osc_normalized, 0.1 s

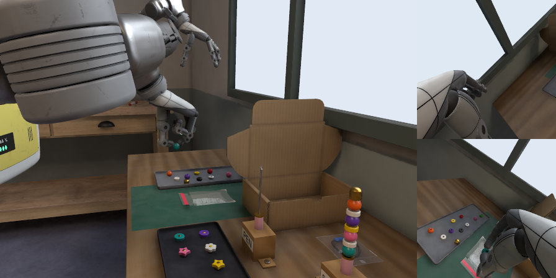R 494 26 140, -5 11 -99, 87 50 1, 1, tips 18 39 123, 19 64 124, 7 48 68, -11 46 60. L 547 460 338, 0 0 -100, -100 0 0, 104, tips 9 10 133, 25 -112 135, 6 -113 135, -11 -113 131. Camera 559 -677 323, 2 97 -23, 100 -2 0

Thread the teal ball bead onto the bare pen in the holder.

[0.067, -0.134, 0.040, -0.010, -0.006, -0.093, 1.00, 0.000, 0.000, 0.000, 0.000, 0.000, 0.000, 0.000, 0.000, 0.000, 0.000, 0.000, 0.000, 0.000, 0.000, 0.000, 0.000, 0.000, 0.000, -1.00, 0.000, 0.000, 0.000, 0.000, 0.000, 0.000, 0.000, 0.000, 0.000, 0.000, 0.000, 0.000]
